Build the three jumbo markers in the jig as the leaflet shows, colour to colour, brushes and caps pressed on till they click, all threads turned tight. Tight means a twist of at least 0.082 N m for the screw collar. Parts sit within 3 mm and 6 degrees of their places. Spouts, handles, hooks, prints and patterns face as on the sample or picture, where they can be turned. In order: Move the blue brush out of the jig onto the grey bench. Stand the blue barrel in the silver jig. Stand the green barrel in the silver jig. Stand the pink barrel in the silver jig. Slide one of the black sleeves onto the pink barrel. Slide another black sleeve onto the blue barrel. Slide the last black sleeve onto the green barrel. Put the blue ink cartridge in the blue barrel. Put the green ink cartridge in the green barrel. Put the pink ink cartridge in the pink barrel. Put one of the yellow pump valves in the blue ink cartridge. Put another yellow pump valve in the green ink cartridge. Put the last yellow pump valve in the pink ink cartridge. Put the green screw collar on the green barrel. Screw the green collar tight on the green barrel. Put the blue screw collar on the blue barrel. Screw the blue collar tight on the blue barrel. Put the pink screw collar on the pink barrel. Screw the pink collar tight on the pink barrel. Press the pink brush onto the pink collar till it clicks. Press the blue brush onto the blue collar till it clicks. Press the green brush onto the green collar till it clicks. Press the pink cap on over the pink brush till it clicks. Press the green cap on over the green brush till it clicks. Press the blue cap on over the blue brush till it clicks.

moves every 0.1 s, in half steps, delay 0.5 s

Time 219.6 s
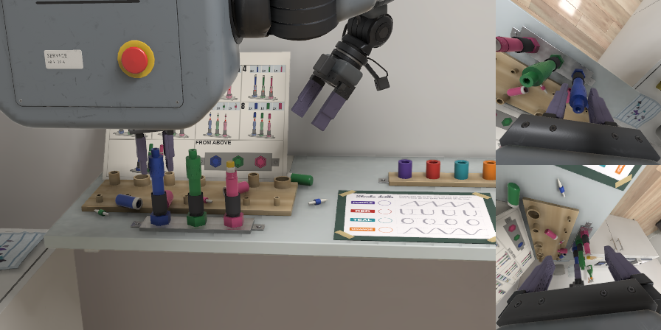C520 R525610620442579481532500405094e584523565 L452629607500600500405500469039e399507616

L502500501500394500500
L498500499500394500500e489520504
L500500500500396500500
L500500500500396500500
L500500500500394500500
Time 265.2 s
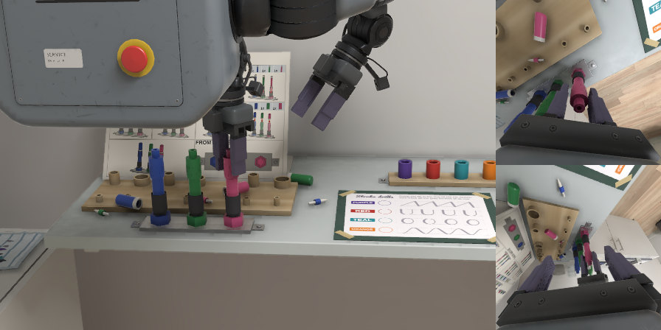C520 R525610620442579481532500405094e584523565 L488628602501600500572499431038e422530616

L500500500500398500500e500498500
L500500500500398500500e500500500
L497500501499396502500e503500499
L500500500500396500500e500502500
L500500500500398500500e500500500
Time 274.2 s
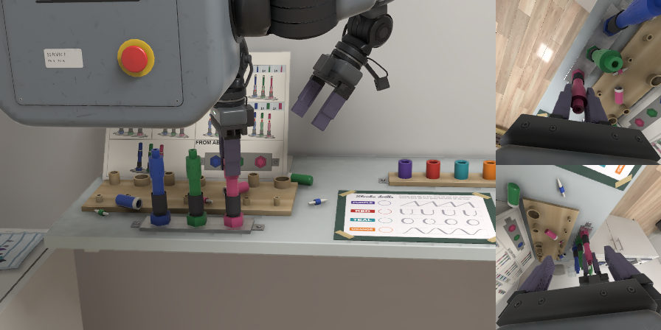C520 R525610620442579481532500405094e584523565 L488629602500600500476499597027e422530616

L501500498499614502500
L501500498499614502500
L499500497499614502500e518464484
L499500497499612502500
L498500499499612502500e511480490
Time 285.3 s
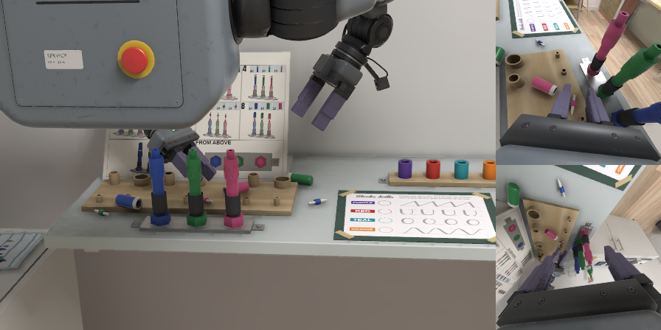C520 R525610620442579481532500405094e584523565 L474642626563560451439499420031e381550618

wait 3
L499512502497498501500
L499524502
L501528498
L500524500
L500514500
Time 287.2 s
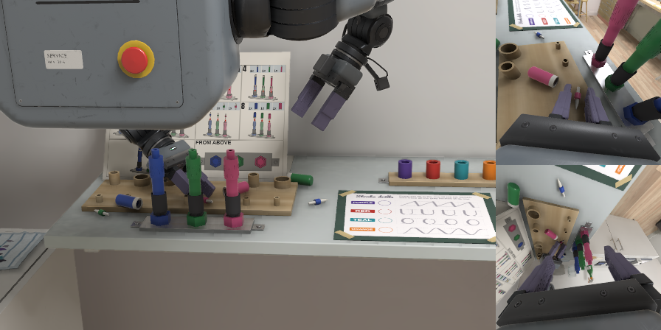C520 R525610620442579481532500405094e584523565 L473651627565557450439500420028e384557617

hold
hold
hold
hold
L501482498498498504500
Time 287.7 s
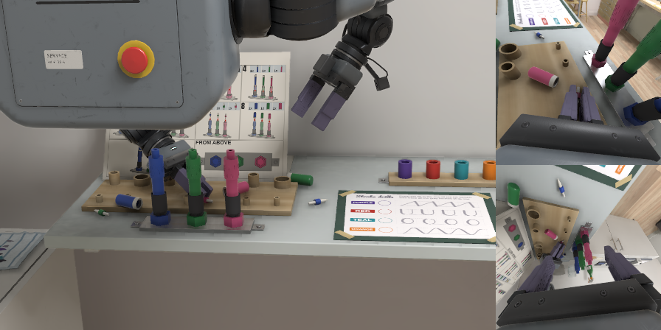C520 R525610620442579481532500405094e584523565 L474651627565557450439500420011e384557617

L502464496494494508500
L504454495483484518500
L508452488471472529500
L510454483466468535500
L508458482465466537500
L509458484467466538500
L510458483468466536500
L510460483468464536500
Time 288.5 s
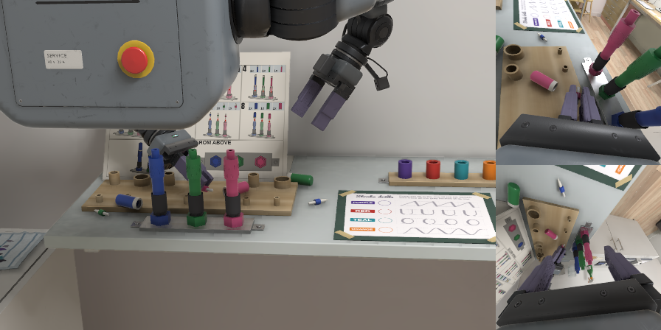C520 R525610620442579481532500405094e584523565 L474643626564559451448486416011e382553618

L508462484468462536500
L508464484468462536500e499482502
L510464483471462535500e501486503
L512464483471462535500e501492498
L508468482471462535500
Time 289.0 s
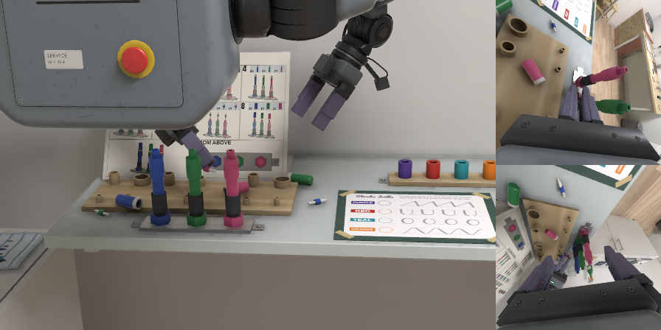C520 R525610620442579481532500405094e584523565 L477631621558565451489447416011e378547618

L510466483473460536500
L510466483473460536500
L509466484473458536500
L509468484474458537500
L508474484474458537500
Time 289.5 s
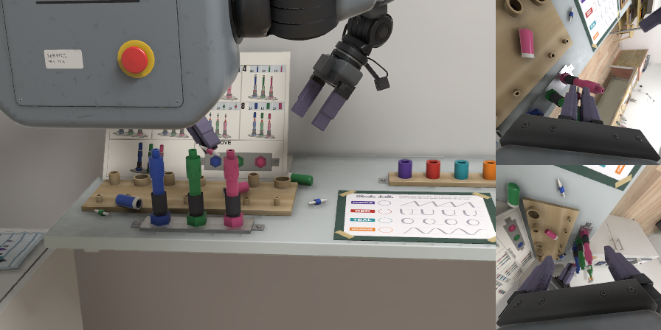C520 R525610620442579481532500405094e584523565 L479621616553570452539430440011e377544618

L508482482475458535500
L510492483476456533500
L510500483478456534500
L509508484477456536500
L509508484478456534500
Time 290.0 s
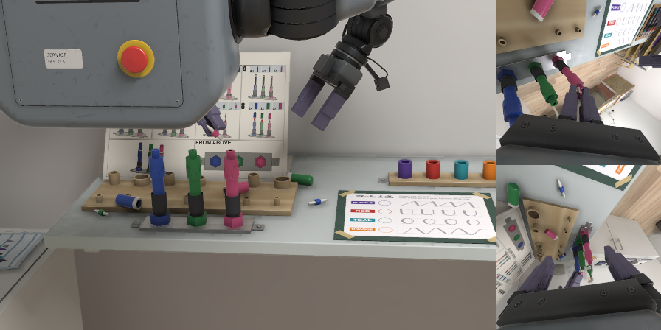C520 R525610620442579481532500405094e584523565 L482611612546575453578441481011e380542619

L509508484480454535500
L508508484482456534500e522504501
L506508487486466526500
L506504492490476517500
L502502496496488509500
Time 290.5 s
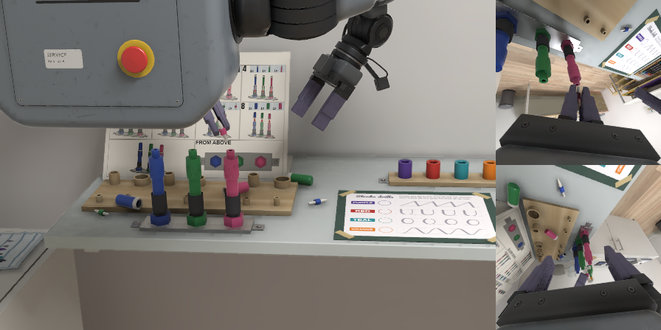C520 R525610620442579481532500405094e584523565 L485611607540579454591471529011e385544620

hold
L500500500500500500500
hold
hold
hold
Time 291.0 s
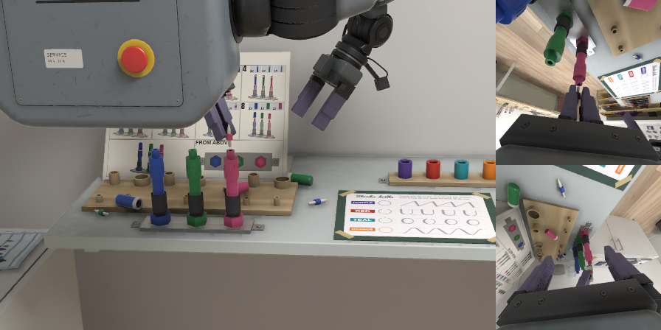C520 R525610620442579481532500405094e584523565 L486612604535582455580498560011e390546620

hold
hold
L502506501502500501500
L502512501503500503500
L501514498
L500512500
L500508500
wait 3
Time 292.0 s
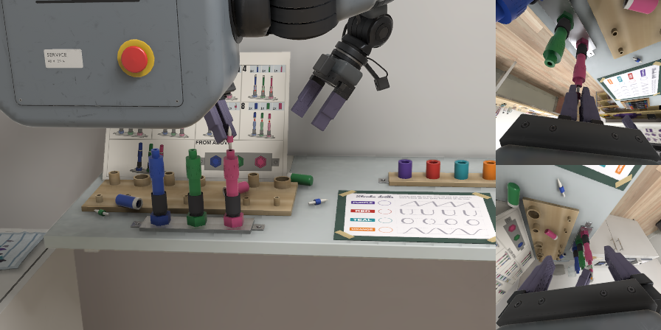C520 R525610620442579481532500405094e584523565 L487614604534583456580499560011e391547620

L500508500
L498518499
L498520499502500501500
L498518499
L495526497503500503500
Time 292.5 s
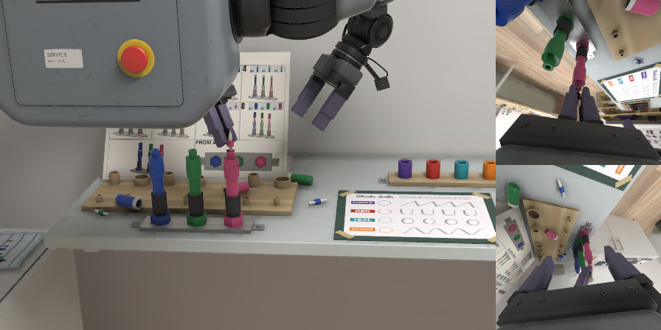C520 R525610620442579481532500405094e584523565 L487616604533584456580499560011e391547620

L492530494
L494528495504498506500
hold
L495520496505500504500
hold
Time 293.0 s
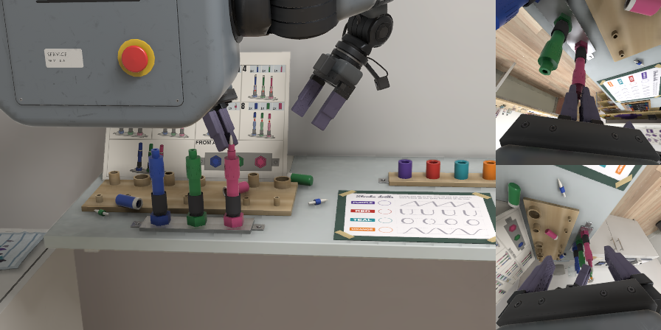C520 R525610621442579481532500405094e584523565 L487618604534583456580498560011e391549620

hold
L495526497
L495530497
L494530495
hold
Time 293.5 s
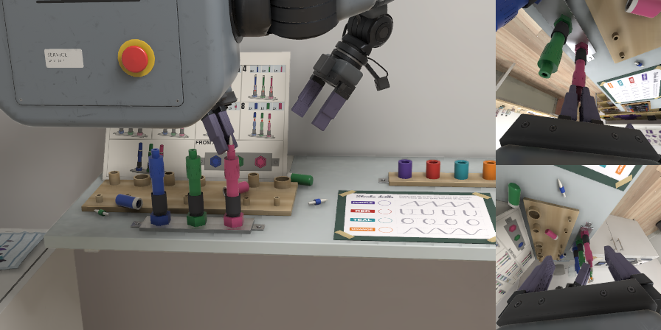C520 R525610621442579481532500405094e584523565 L487619603534584457580498560011e391550620

hold
hold
L494522495502500505500
L495516496
L497508497503500503500
L498502499501500503516
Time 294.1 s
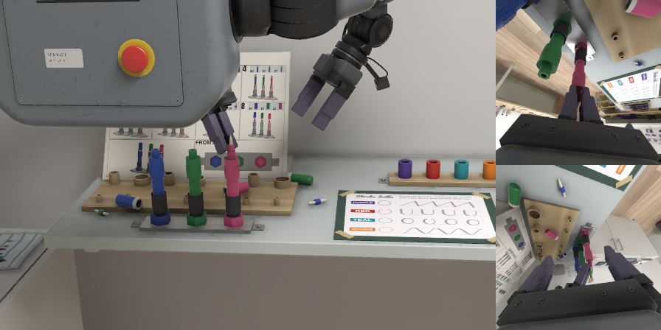C520 R525610621442579481532500405094e584523565 L487619604535583457580498560011e391550619

L500500500
hold
hold
hold
hold
hold
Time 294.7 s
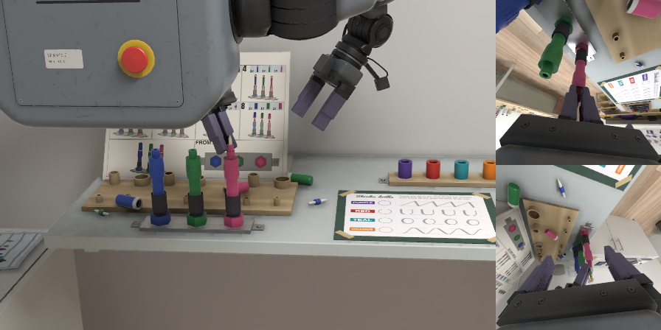C520 R525610620442579481532500405094e584523565 L486619604534583456580499560011e391550620

hold
L501498498510500507500
L502494496521500516500
L504490495529500522500e548448505
Re500504500 L503490495535500525500e562422504
L503488495536498527500e574404497
L503488495534498527500e584404484
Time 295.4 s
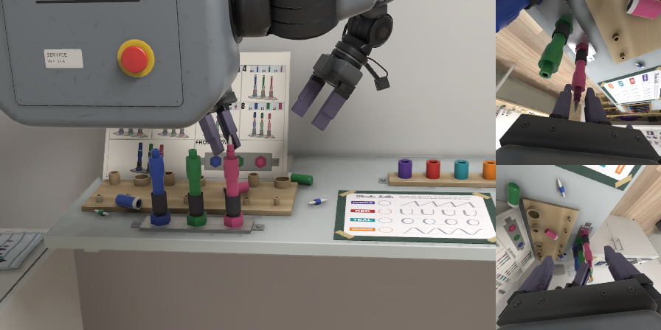C520 R525610620442579481532500405094e584523565 L487619604533584457580499560027e392549620

L503486497531500523500e582416476
L501488498524500520482e569438474
L499494497515500511500e541464482
hold
hold
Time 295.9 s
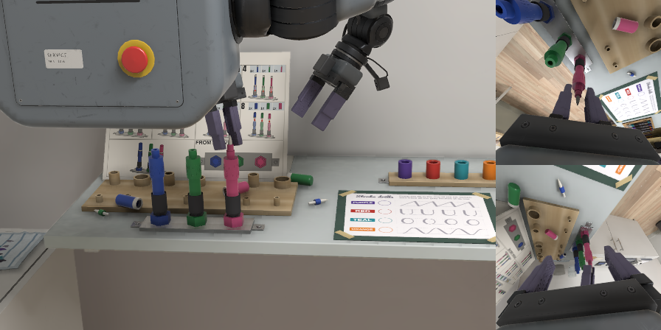C520 R525611620442579481532500405094e584524565 L487617602514597482580499560027e406532620

hold
hold
L500502500
L500506500
L498512499e506494496
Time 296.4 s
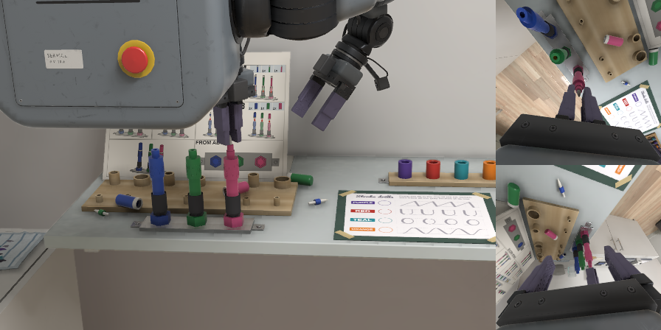C520 R525610620442579481532500405094e584523565 L488614602500600501580499560009e420518615

L499516497e509490495
L497520497e508498497
L496526494499500502497e507506499
L494530493
L493530492
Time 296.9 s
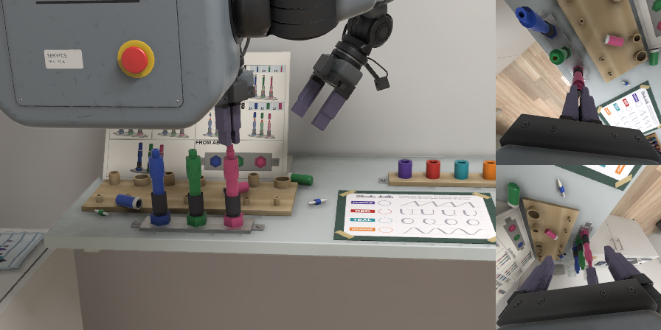C520 R525610620442579481532500405094e584523564 L488615602500600501580499560009e420519615

L493530492497500501509
hold
hold
hold
hold
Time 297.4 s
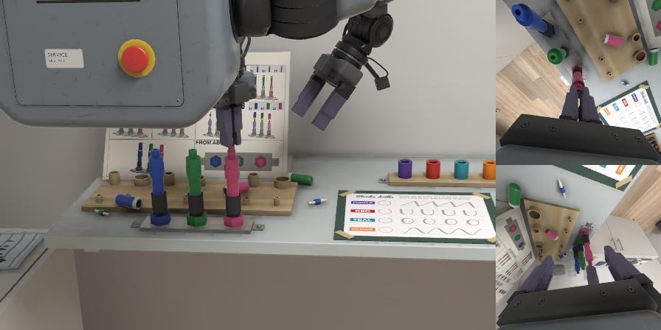C520 R525610621442579481532500405094e584523565 L488615602501600502580498560009e422516614

hold
L494522495
L494512495
L495502497
L498494499499500502517
L502492501
hold
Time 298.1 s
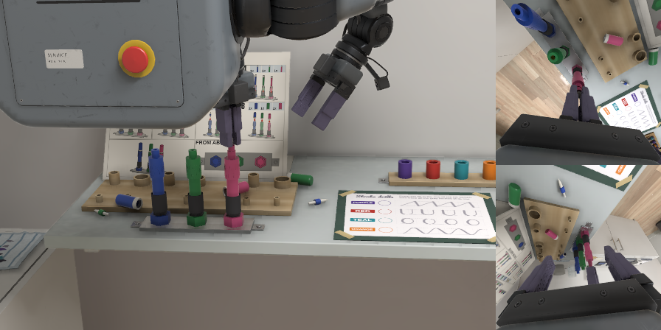C520 R525610621442579481532500405094e584523565 L488615602502600501580498560009e421516614

L500500500
hold
hold
hold
hold
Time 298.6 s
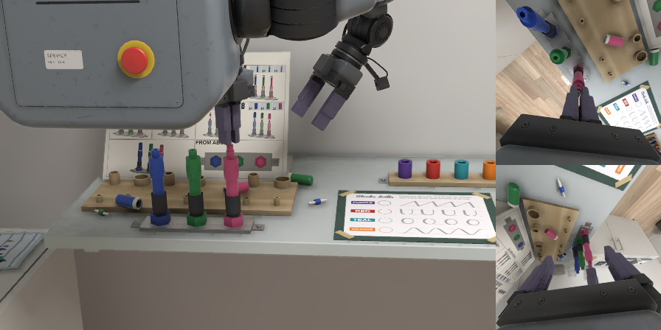C520 R525610620442579481532500405094e584523564 L488614602501600501580499560008e421515614

R503518503503500493460 L489492515
R507540508505498485460 L475484530
R509566513510498474460 L449484545496496494500
R515586516514496465500 L429488549491494487500
R514596517516496461500 L415492547486490483500e363506516
R518598519517496459460e473534536 L414498544482488481540e359514506
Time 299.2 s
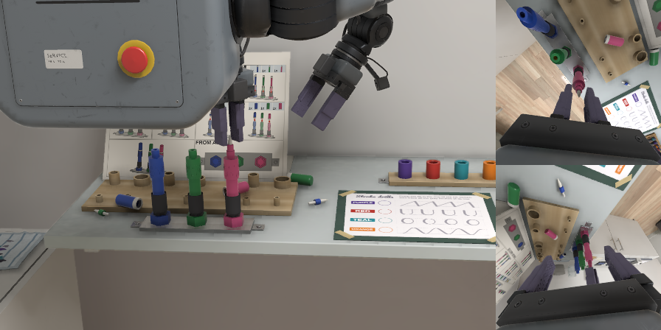C520 R525611621442579481532501405094e584523564 L487614602501600500580499560026e421515614

R520594518516496461466 L413500541481488478540e358520492
R519588515513496462500 L412502539481488478540e363526481
R513568515512498470500 L412500539481488480540
R508546510507498479500 L412502539481488480540
R507522503503498488500e490520508 L414502540479488479536
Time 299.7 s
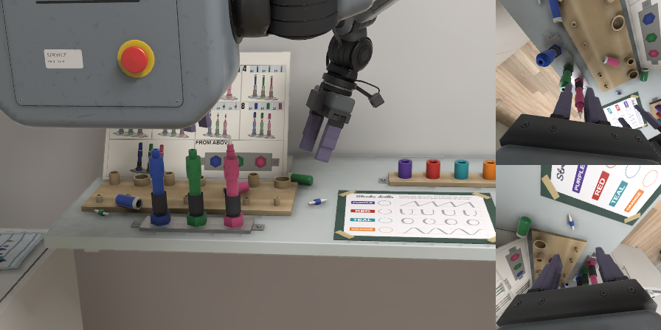C520 R528630624465593488535501406064e579527572 L472610613509599494577497564026e397514618

R502506501502500496500 L411500541478488481500e419520461
L414498540478488481500
L418498539480490482500
L434502529483492488500
L456500519488494492500
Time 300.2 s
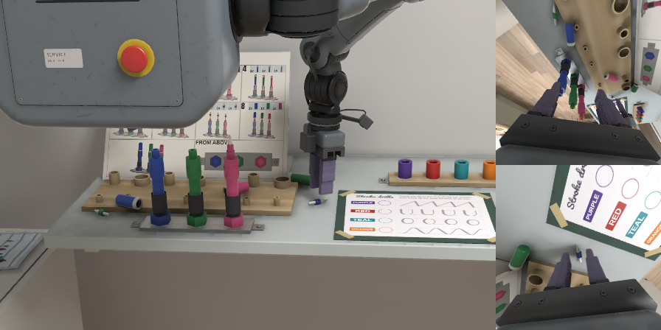C520 R533651628496600498538500408030e570535581 L445611625532592477567495574074e361522612

L480500511
L494500504
L500500500500500500500
hold
hold
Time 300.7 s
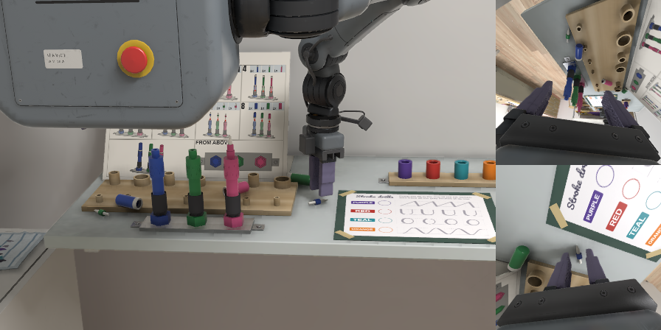C520 R533651628496600499538500408030e570536581 L424610635549580465559499581094e344527603

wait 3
R500512500500498500500
R502524501
R500528500500498500500
R500524500
R500514500
hold
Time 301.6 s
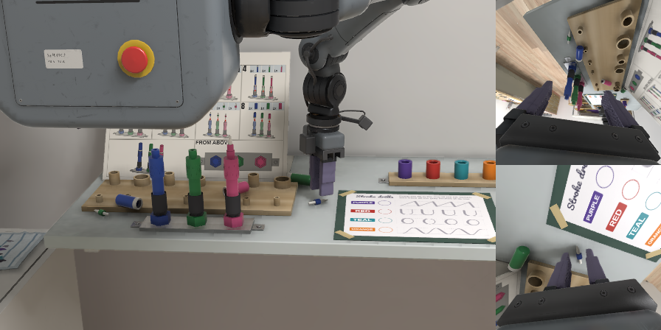C520 R533651628496600499538500408030e570536581 L422610636550579464558500581094e343527603

hold
R500500500500500500479
hold
hold
hold
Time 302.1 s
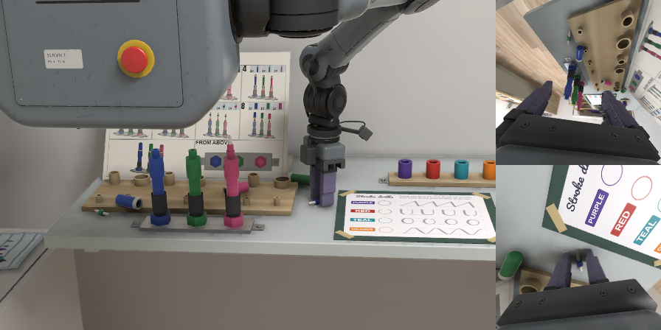C520 R533657628496600499539500408030e568540582 L422610636550579464558500581094e344527603

hold
hold
R500500500500500500494
hold
hold
hold
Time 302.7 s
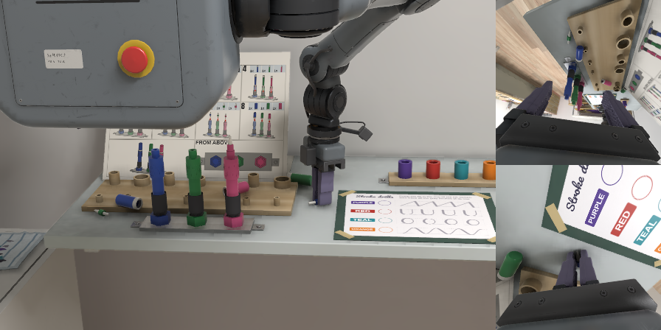C520 R533657628496600499539500408011e568540582 L422610636550579464558500581094e344527603

R496482498499496502500
R490464498498490504500
R477458494495472511500
R459458488491454520500e501482498
R453460487492446523500e502492501
R451462486493446525500
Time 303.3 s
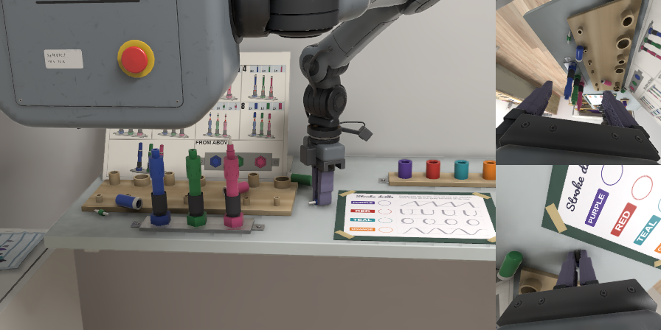C520 R533657628496600498540500408011e568540582 L422610636550579464558500581094e343527603

R452464485495446526500
R451464486498446528500
R451464486499448530500
R451464486501448531500
R452464489505450533500
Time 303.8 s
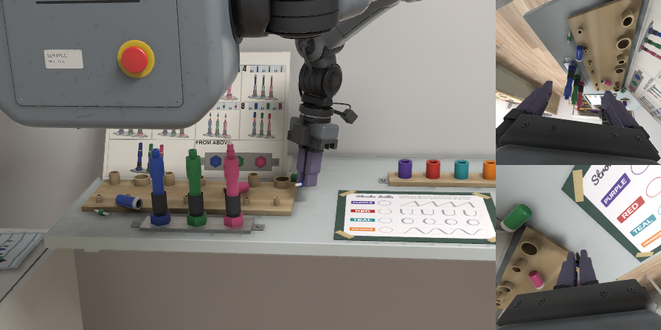C520 R524645626483598489570504429011e569535581 L422610636550579464558500581094e343527603

R452464489506450536500
R453466487507452536500
R451466486509454537500
R452466485511454538500
R453468487513456539500
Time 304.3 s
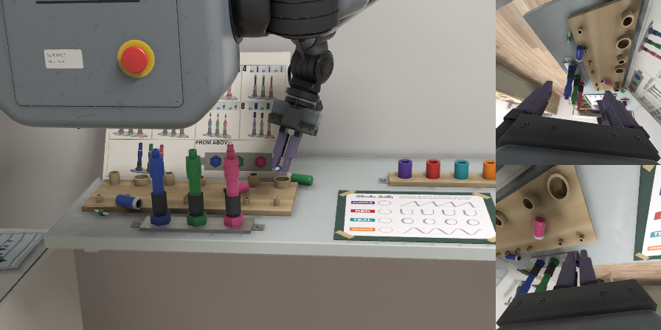C520 R510635622466591475592527472011e567531583 L422610636550579464558500581094e344527603

R453468487514458542500
R453466487516460542500
R453466487518462543500
R453466487519464544500
R453466487520466547500
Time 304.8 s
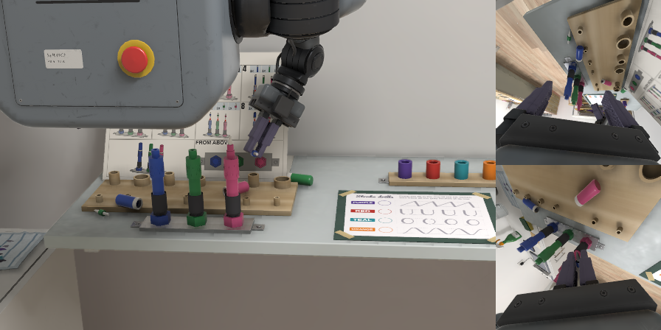C520 R496625618449578463579559517011e565529584 L422610636550579464558500581094e344527603

R453466487520468547500
R455470488522470548500
R455476488524472548500
R455486488526476549500
R455494488526478549500
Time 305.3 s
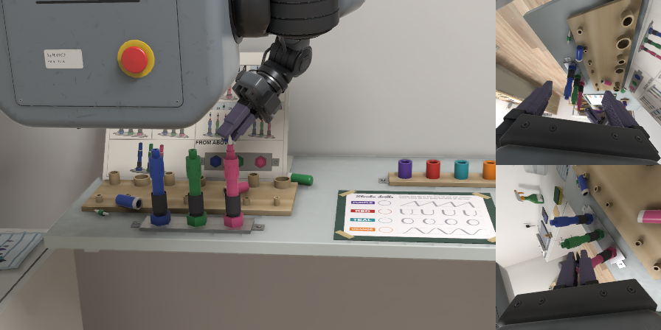C520 R483616615436561453536578552011e563530586 L422610636550579464558500581094e344527603

R455498488526480549500
R454500490528482550500
R454500490529484551500
R455498488529488553500
R457498489527490552500
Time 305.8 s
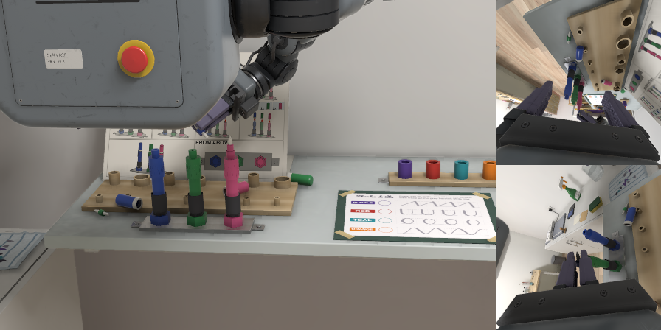C520 R470609611426540446484567572011e561535587 L422610636550579464558500581094e344527603

R458500490526492549500
R466500493522496539500
R478500494516498527500
R490500498508500512500
hold
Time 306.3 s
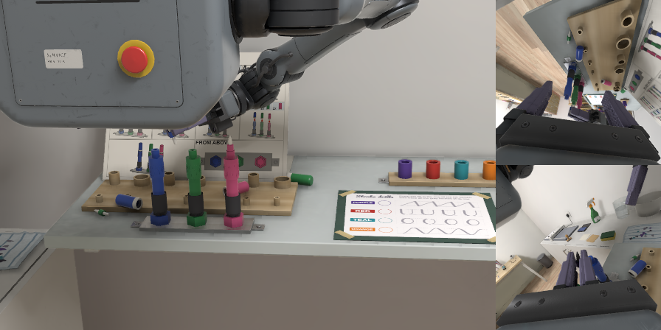C520 R459609608421520442449532580011e557547589 L422610636550579464558500581094e344527603

R500500500500500500500
hold
hold
hold
hold
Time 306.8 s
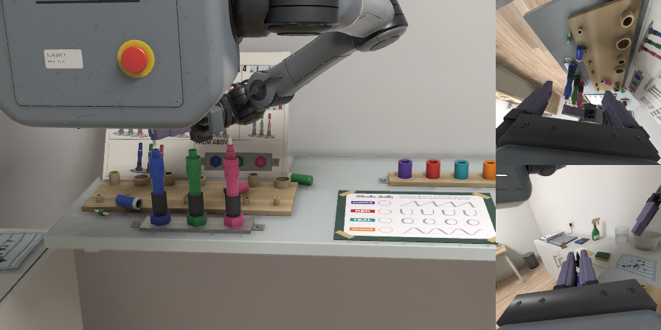C520 R451609606420505441440500580011e552557589 L422610636550579464558500581094e344527603

hold
R500506500501500503500
R500514500
R500516500499500502500
R500512500
R500508500
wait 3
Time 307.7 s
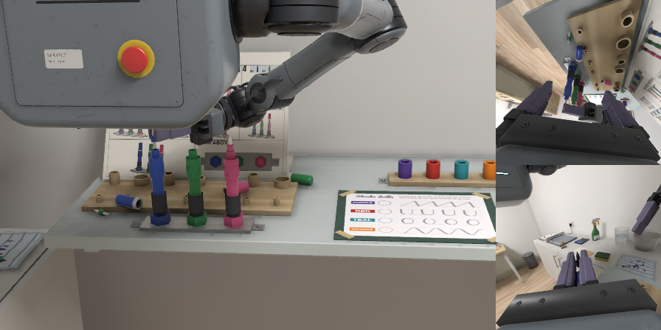C520 R451610606420504441440499580011e552558589 L422610636550579464558500581094e344527603

R500508500
R500516500
R501520498503500499500
R502522496503500497500
R503528495503500493500
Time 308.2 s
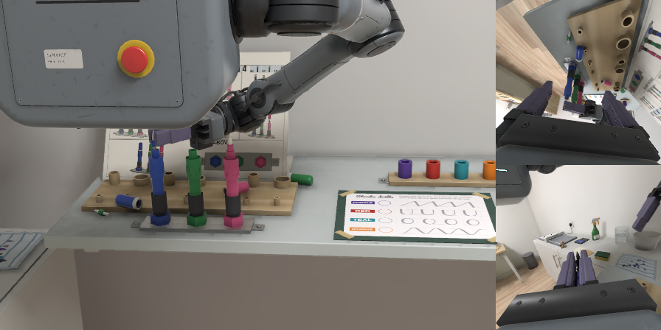C520 R451612606420504441440499580011e551559589 L422610636550579464558500581094e344527603

R502530492
R503528495
R503528495502502490500
hold
hold
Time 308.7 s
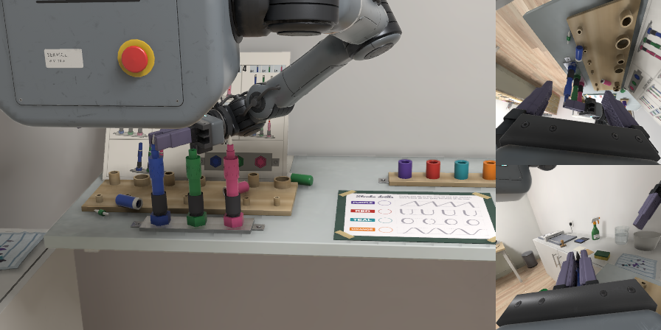C520 R451615606420504440440497580012e550560589 L422610636550579465558500581094e344527603

R503530495
R503532495
hold
hold
R503524495503502493500
R502516496501502494500
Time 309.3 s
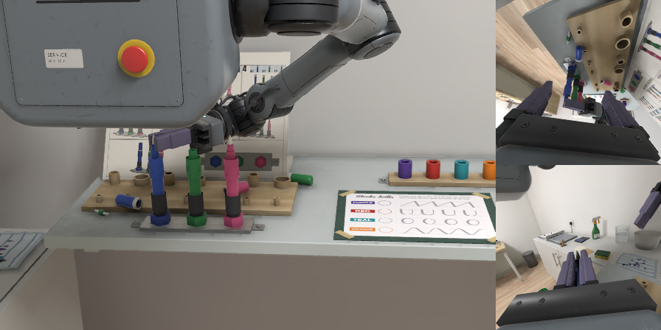C520 R451615606420504440440498580011e549560589 L422610636550579465558500581094e344527603

R501510498500502496500
R500502500501502498516
R500502500501500498500
R500502500501500498500
hold
hold
